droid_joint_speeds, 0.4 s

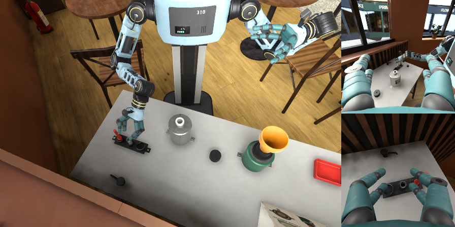R joints 14 31 -26 116 -8 -90 152, 534 -288 139, 63 -40 -67, -54 -84 0, 49, tips 19 -33 131, 19 33 131, -19 32 131, -19 -33 131. L joints 7 38 41 128 -55 86 -119, 353 242 467, 32 -94 -7, -95 -32 -1, 112, tips 19 66 131, 19 -66 131, -19 -66 131, -19 66 131. Torso joints 720. Base. Camera 921 -40 960, -51 -6 -86, -3 100 -5

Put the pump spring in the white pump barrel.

[-0.07, -0.17, 0.08, -0.14, -0.22, 0.01, 0.03, 0.56, 0.000, 0.000, 0.000, 0.000, 0.000, 0.000, 0.000, 0.000, 0.000, 0.000, 0.000, 0.000, 0.00, 0.00, 0.00, 0.00, 0.00, 0.00, 0.00, 0.00, 0.000, 0.000, 0.000, 0.000, 0.000, 0.000, 0.000, 0.000, 0.000, 0.000, 0.000, 0.000, 0.000, 0.000, 0.000, 0.000]
